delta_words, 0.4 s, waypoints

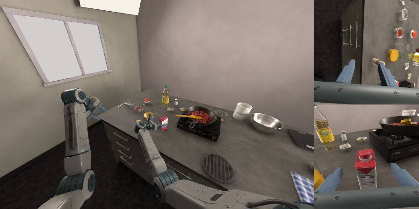R 27 562 678, 68 29 67, 70 0 -71, 106. L -348 387 534, 12 84 52, 49 -51 70, 50. Camera 670, 0 51 86, 100 0 0

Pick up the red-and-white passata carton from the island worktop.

R right 32 down 45 away 33 tipnear 1 close 8 L away 1 tipaway 0 open 1
